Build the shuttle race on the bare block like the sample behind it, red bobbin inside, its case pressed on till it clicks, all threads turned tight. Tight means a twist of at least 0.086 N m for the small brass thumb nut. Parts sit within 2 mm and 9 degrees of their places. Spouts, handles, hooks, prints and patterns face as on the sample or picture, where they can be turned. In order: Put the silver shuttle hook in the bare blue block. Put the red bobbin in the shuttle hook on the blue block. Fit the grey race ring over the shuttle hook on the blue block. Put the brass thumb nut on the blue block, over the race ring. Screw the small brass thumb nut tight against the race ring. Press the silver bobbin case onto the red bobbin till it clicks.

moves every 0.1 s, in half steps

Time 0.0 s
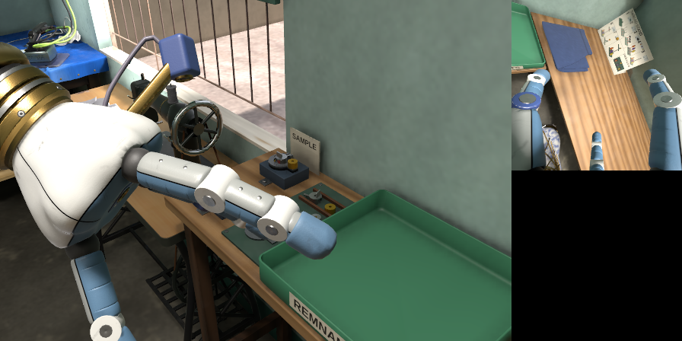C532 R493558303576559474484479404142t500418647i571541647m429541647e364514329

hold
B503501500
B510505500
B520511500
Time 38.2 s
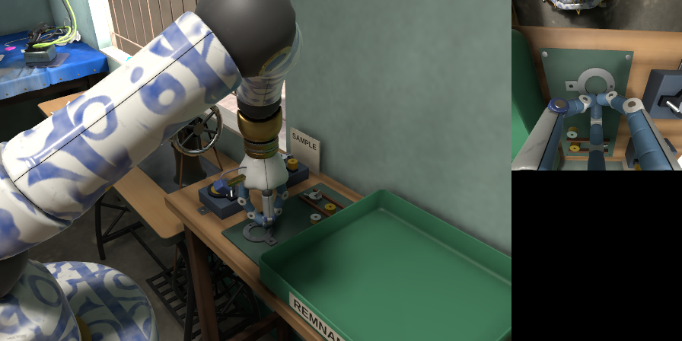C532 R495643431499600502486498599001t500492645i508504645m492504645e494535363

Rt500504498i493497497m507497496
Rt500505498i492497496m508496496
Rt500505497i491496495m509496495
Rt500506497i490495494m510495494
Rt500507496i489495493m512494493
R500496500
R500492500
R500488500
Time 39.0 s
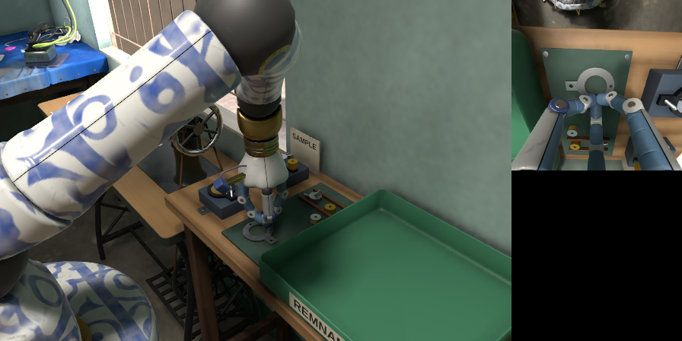C532 R495642431499600502486498599001t500492645i508503645m492504645e494534363

R502488499
hold
hold
hold
R500492500
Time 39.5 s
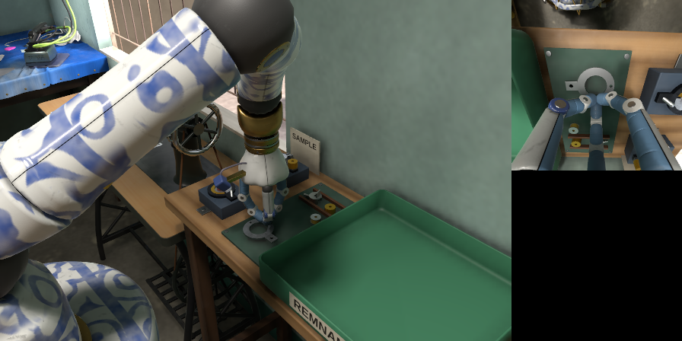C532 R495641431499600502486498599001t500492645i508503645m492504645e493533362

R500482500
R498468501
R497456505
R491454515
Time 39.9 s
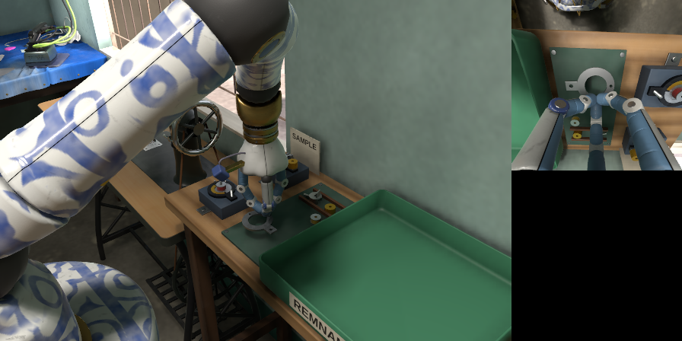C532 R495635431500600502486498599001t500492645i508503645m492504645e492530361

R483460527500502503500
R470474548
R459488564500502500500e486514550
R450496574499502498500e484522562
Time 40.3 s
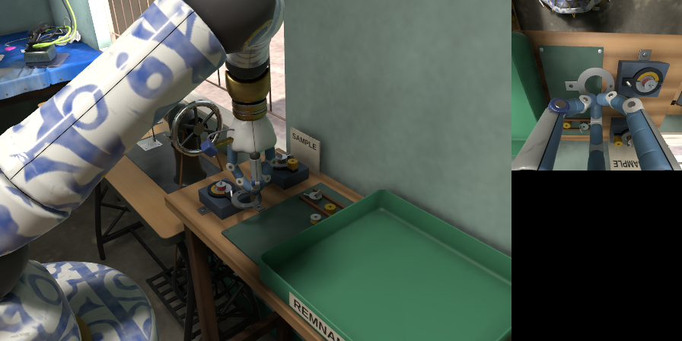C532 R489629441498600501487498599001t500492645i508503645m492504645e489530367

R448500579500502500500e479526566
R451500573500502500500e477526563
R458500563
R473502543502502499500
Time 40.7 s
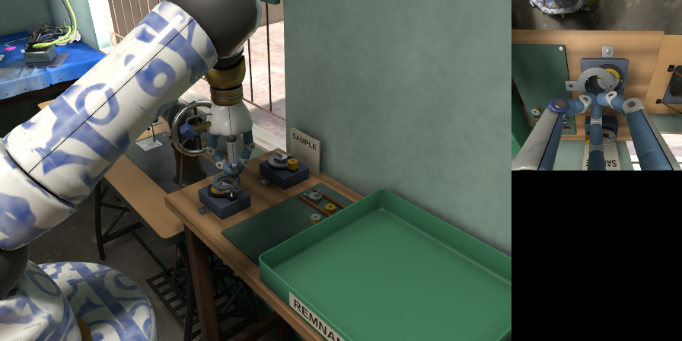C532 R479629454498600500488499599001t500492645i508503645m492504645e484535380

R483506527
R492506512
R497506503
hold
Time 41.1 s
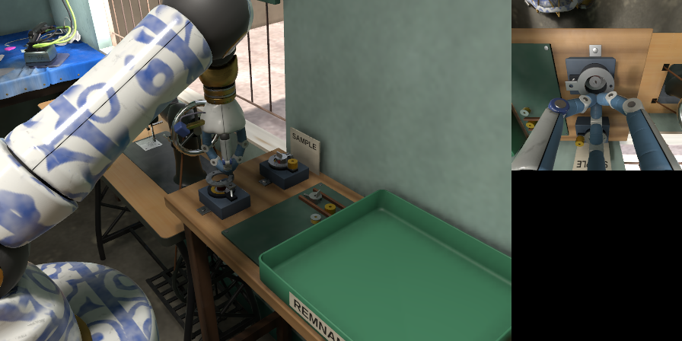C532 R476630459499600501489499599001t500492645i508503645m492504645e483537384

hold
hold
R502502499
R502504499
R502506499
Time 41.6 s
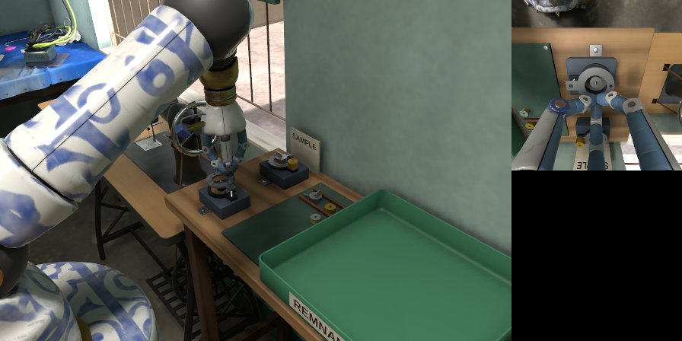C532 R476631459499600501489499599001t500492645i508503645m492504645e483537383

R500506500
R499504498
R500504500
hold
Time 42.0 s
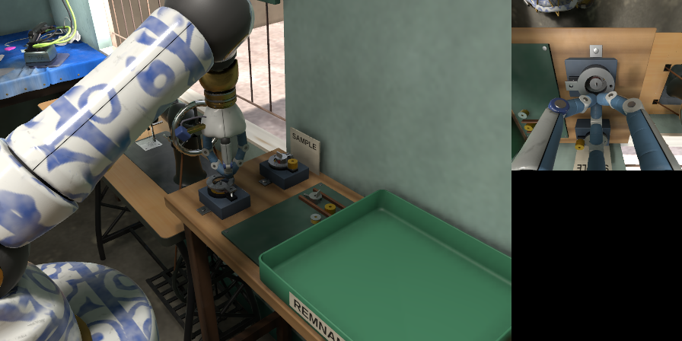C532 R476632459499600501489499599001t500492645i508504645m492504645e483538384

R500500500
hold
hold
R502502499
